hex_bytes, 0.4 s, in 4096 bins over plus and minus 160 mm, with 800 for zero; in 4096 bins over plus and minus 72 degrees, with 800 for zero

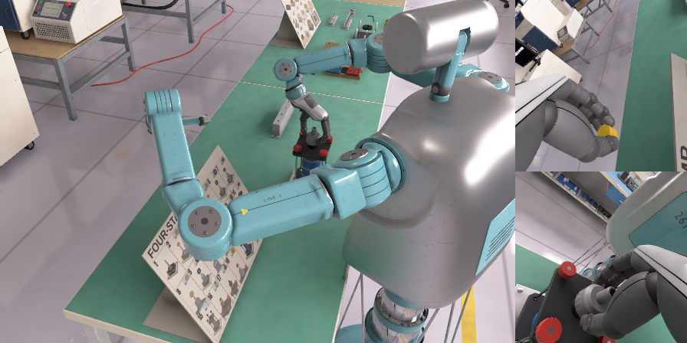R 172 777 1166, 0 100 -3, 80 -2 -60, 34, tips 15 22 124, 24 71 125, 6 70 125. L -215 666 916, 0 100 0, 38 0 -92, 13, tips 15 -30 124, 24 -56 125, 7 -60 124. Base. Camera 1783, 0 62 79, 100 0 0

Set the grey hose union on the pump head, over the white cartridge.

801806809814815A07CD880B8187F47F97F07FB800800800800800800800800800FFF800800800800800800800800800800800800
